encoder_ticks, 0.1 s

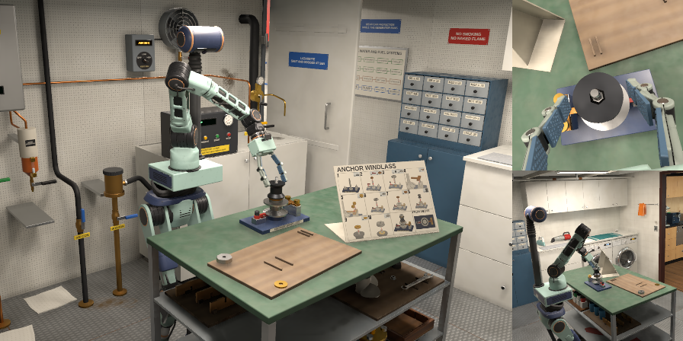R joints 47 38 90 135 90 -54 99, 471 149 1043, 57 1 -82, 1 -100 0, 86. Torso joints 393. Base. Camera 1873 -1194 1640, -72 64 -28, 66 75 3
2578,2483,3067,3581,3068,1433,3177,86,393,0,0,2048

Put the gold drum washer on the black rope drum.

2624,2478,3107,3558,3107,1435,3119,83,393,0,0,2048
